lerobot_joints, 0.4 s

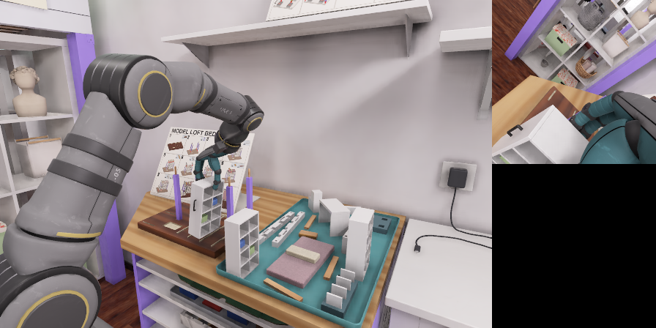R joints 7 26 12 82 37 71 -94, 506 136 194, 1 6 -100, 8 100 6, 30, tips 13 16 104, 20 59 106, 5 58 105. Torso joints 490. Base. Camera -45 -349 438, 80 54 -26, 55 -83 -2
{"j1.pos": 6.9, "j2.pos": 25.7, "j3.pos": 12.3, "j4.pos": 81.6, "j5.pos": 36.9, "j6.pos": 70.6, "j7.pos": -93.6, "grip.pos": 38, "thumb_x.pos": 12.5, "thumb_y.pos": 15.7, "thumb_z.pos": 104.3, "index_x.pos": 20.2, "index_y.pos": 59.2, "index_z.pos": 105.5, "middle_x.pos": 5.2, "middle_y.pos": 58.1, "middle_z.pos": 105.0, "t1.pos": 490.5, "forward.pos": 0.0, "left.pos": 0.0, "turn_left.pos": 0.0}

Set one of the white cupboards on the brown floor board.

{"j1.pos": 6.9, "j2.pos": 27.7, "j3.pos": 12.7, "j4.pos": 82.7, "j5.pos": 36.9, "j6.pos": 68.7, "j7.pos": -96.2, "grip.pos": 33, "thumb_x.pos": 12.7, "thumb_y.pos": 17.8, "thumb_z.pos": 104.1, "index_x.pos": 19.9, "index_y.pos": 57.1, "index_z.pos": 104.9, "middle_x.pos": 5.2, "middle_y.pos": 58.4, "middle_z.pos": 105.6, "t1.pos": 490.5, "forward.pos": -0.2, "left.pos": 0.0, "turn_left.pos": 0.0}
